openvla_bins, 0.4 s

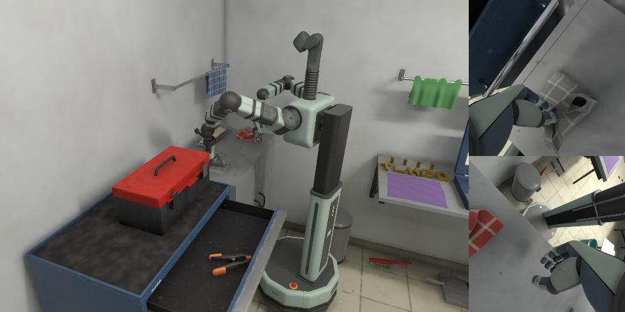R 117 -111 1967, -57 68 46, 66 71 -24, 24, tips 12 21 104, 17 58 105, 3 58 105, -11 58 102. L -121 4 1725, 26 26 93, 24 -95 20, 0, tips 13 -31 106, 18 -43 106, 4 -44 106, -11 -38 102. Base. Camera 1734, 2 -90 -44

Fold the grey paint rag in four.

128 128 128 128 128 128 76 128 128 128 128 128 128 128 128 128 128 128 128 135 108 140 109 125 133 0 128 128 128 128 128 128 128 128 128 128 128 128 128 128 128
